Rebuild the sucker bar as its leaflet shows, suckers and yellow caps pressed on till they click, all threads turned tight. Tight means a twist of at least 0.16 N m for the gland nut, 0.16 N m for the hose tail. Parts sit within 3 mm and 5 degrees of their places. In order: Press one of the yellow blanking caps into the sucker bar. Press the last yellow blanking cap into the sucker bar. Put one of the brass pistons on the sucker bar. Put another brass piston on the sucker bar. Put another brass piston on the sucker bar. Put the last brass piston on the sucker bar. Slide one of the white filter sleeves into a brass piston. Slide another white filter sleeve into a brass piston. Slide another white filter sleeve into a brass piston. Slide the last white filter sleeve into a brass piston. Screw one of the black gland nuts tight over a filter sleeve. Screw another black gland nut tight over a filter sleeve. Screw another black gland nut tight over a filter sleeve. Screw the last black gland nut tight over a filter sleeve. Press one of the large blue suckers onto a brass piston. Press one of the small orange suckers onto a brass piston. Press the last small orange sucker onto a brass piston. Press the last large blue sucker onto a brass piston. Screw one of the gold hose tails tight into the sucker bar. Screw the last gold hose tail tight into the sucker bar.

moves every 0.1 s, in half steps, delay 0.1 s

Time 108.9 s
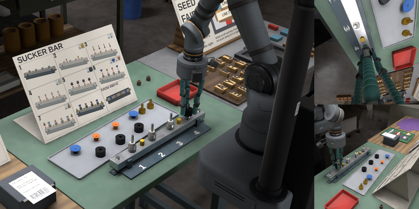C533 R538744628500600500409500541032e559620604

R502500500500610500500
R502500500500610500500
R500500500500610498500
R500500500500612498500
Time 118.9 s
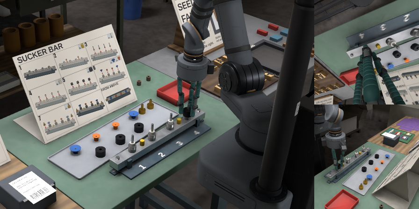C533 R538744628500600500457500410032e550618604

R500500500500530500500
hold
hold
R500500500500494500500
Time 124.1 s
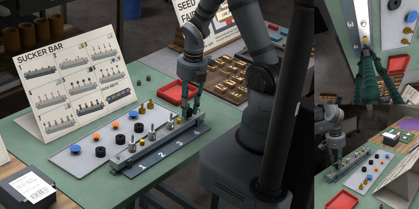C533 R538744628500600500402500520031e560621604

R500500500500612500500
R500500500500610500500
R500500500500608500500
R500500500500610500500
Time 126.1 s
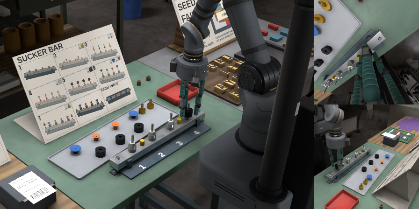C533 R538744628500600500568500573042e556619605

R500466500502498500500
R500456500502490500500
R500456498500482500500
R492462499498474500500
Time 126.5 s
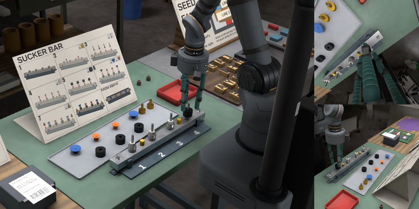C533 R538738628500600501566500575042e559616601

R482470499498468500504
R472480495500464498500
R465488493500464498500
R461494493500464500500
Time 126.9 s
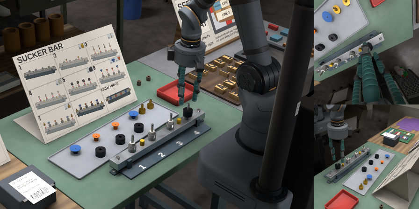C533 R534731627500600500544499590046e561614597

R460498495500464500500
R461500493498464500500
R461498493500464500500
R461498493500464502500
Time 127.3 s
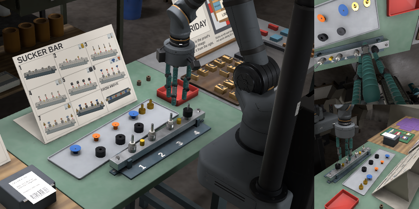C533 R525730626501600500518500598046e555615597

R461500493500464502500
R460502495500464500500
R460504495500464500500
R461506493500464500500
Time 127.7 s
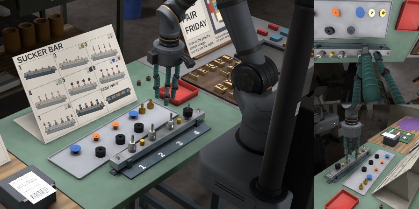C533 R517731625500600500491500600046e550617596

R461508493500464500500
R463510493500464500500
R463512493500466502500
R465516493500466502500
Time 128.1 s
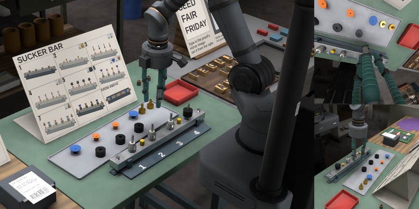C533 R508732623501600500464500593046e544619597

R467520494500464502500
R471524494500464500500
R472528495500464500500
R476530497502464502500
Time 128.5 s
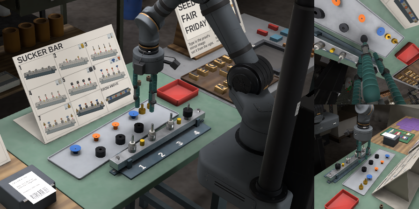C533 R501737622501600500441501581046e537623598

R480534498502466502500
R484544497500476500500
R486554497500488500500
R492552499
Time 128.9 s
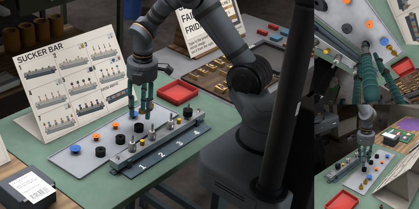C533 R498744622500600500426500567046e531628600

R498540500
R502520500
R502506500
hold
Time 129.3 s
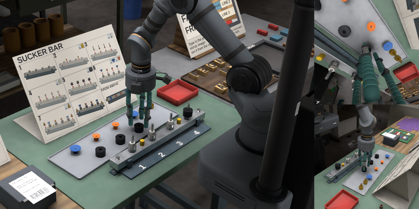C533 R497753622500600500425500566046e527633602

hold
hold
R498512498
R498524498e495520505
R498526498
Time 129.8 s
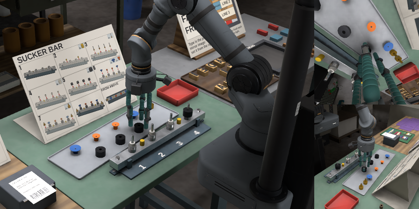C533 R497755621500600500425500566046e527633602

R500520500
R500512500
hold
hold
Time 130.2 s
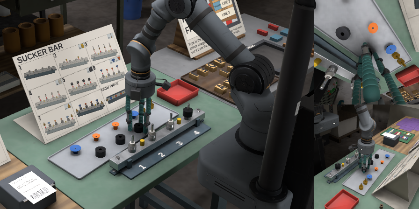C533 R496759621500600500425500566046e525637603

R500500500500500500477
hold
hold
hold
hold
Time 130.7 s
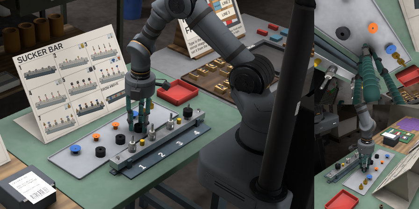C533 R496759621500600500425500566034e525637603

hold
hold
hold
hold
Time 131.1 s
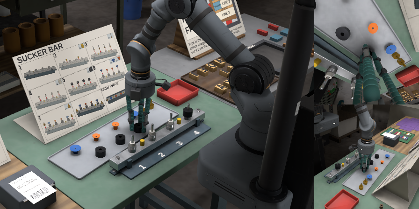C533 R496759621500600500425500566032e525637603

hold
R500482500
R502462500500498500500
R504452499500492500500
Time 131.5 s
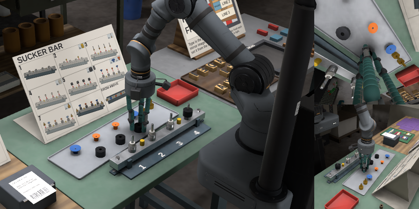C533 R496757621500600500425500566032e526636603

R504450499500484500500
R502454498498474500500
R502458498498468500500
R504462499500464500500
